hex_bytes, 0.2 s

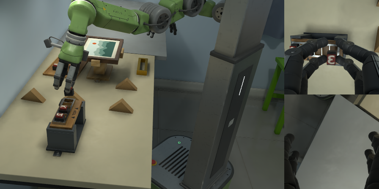R 158 575 1615, 1 100 0, -88 1 -48, 126, tips 18 -74 147, 18 74 147, -18 74 147, -18 -74 147. L -210 519 877, -23 96 -18, 4 19 98, 12, tips 18 14 147, 18 -14 146, -18 -15 147, -18 15 147. Base. Camera 672, 4 52 86, 100 -9 0

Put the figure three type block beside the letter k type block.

8008008008008008000008008008008008008008008008008008008007F680888B80A7F17C8E79800800800800800800800800800800800800800800800
